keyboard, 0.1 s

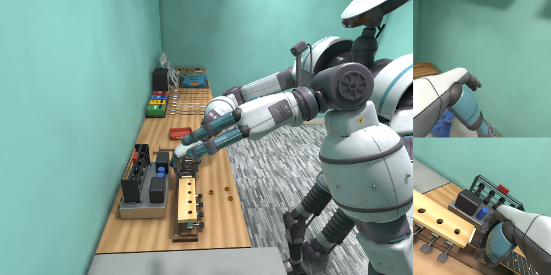R -68 638 819, 2 100 -1, -100 2 -7, 36, tips 22 29 153, 30 84 154, 5 86 154. L 19 232 438, -70 56 44, 56 5 83, 119, tips 21 14 152, 30 -130 154, 6 -130 154. Base. Camera 738, 1 49 87, 100 -3 0

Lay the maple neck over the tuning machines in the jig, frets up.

R> f2 x15 thumb 1 1 0
